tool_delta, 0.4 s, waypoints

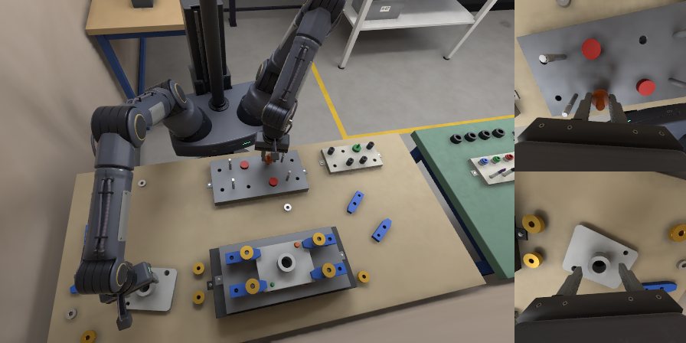R -274 768 70, 0 100 0, -89 0 -46, 68. L 87 769 500, 0 100 0, -100 0 7, 31. Base. Camera 833, 5 87 50, 100 -6 0

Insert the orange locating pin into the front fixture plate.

R500500500 L500500504500500500469 B500500500
